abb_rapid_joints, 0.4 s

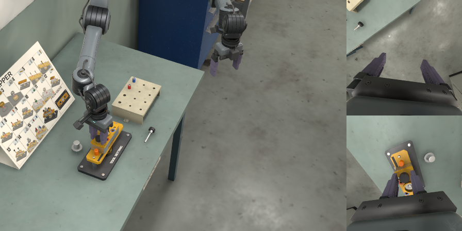R joints 23 20 24 54 -48 -81 -102, 500 -498 143, 0 0 -100, -87 -50 1, 34. L joints 20 -8 -27 90 6 -112 22, 490 29 293, 0 0 -100, 0 100 0, 94. Torso joints 710. Base. Camera 1588 -898 1461, -58 38 -72, 47 88 8
T_ROB_R: MoveAbsJ [23.5,20.0,24.2,54.1,-48.1,-80.9,-102.3], vmax, fine, tool0;
T_ROB_R: g_MoveTo 34.3;
T_ROB_L: MoveAbsJ [20.0,-7.8,-26.7,90.2,6.2,-111.6,22.0], vmax, fine, tool0;
T_ROB_L: g_MoveTo 94.0;
Set_torso [709.7];
Set_base [0.0,0.0,0.0];

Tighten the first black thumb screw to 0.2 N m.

T_ROB_R: MoveAbsJ [23.8,20.4,24.1,53.4,-49.4,-80.4,-103.8], vmax, fine, tool0;
T_ROB_R: g_MoveTo 0.3;
Set_base [0.1,-0.2,0.0];
